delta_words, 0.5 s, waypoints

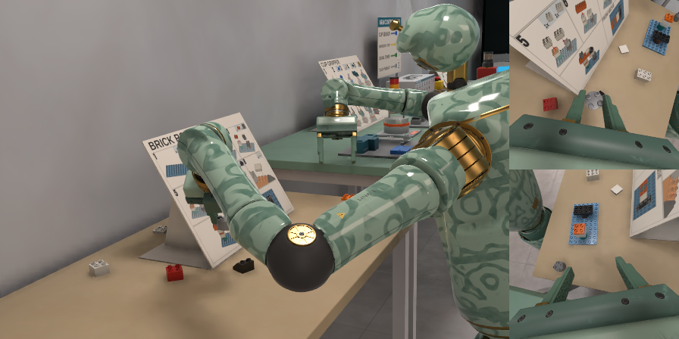R 209 347 1541, -9 82 -56, -99 0 15, 77. L -78 348 1077, 8 80 60, 99 3 -17, 31. Base. Camera 1230, -1 23 97, 100 5 0

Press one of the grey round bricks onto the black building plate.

R right 0 L right 147 up 8 away 140 tipnear 1 cw 23 tipright 1 close 2 B500500500
